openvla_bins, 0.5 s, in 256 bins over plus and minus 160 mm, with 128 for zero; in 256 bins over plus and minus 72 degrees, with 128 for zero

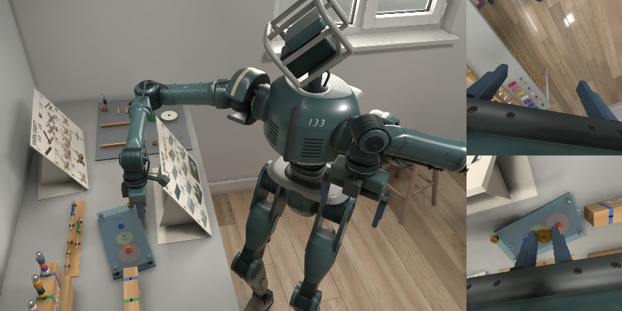R -285 172 1322, -2 78 63, 17 62 -76, 23. L 258 121 945, -1 78 63, 84 35 -41, 110. Base. Camera 1932, 2 -78 -63

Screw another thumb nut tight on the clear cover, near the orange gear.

141 207 133 128 107 110 0 128 128 128 128 128 128 255 128 128 128
